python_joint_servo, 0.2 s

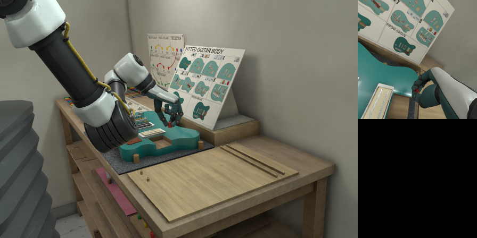R joints 10 23 95 -15 -101 79, 408 -468 946, -1 -1 -100, 8 -100 0, 3, tips 16 39 123, 24 55 125, 6 60 125, -10 43 56, -22 42 51. Torso joints 457. Base. Camera -605 -383 1272, 95 -11 -30, -14 -99 -7
arm.servo_j([0.179, 0.400, 1.660, -0.259, -1.758, 1.375])
arm.gripper.move(0.003)
arm.move_thumb(0.016, 0.039, 0.123)
arm.move_index(0.024, 0.055, 0.125)
arm.move_middle(0.006, 0.060, 0.125)
arm.move_ring(-0.010, 0.043, 0.056)
arm.move_little(-0.022, 0.042, 0.051)
torso.move(0.457)
base.move(0.000, 0.000, 0.000)

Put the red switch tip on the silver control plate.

arm.servo_j([0.252, 0.249, 1.618, -0.394, -1.705, 1.260])
arm.gripper.move(0.000)
arm.move_thumb(0.015, 0.046, 0.121)
arm.move_index(0.023, 0.053, 0.124)
arm.move_middle(0.006, 0.055, 0.123)
arm.move_ring(-0.010, 0.043, 0.055)
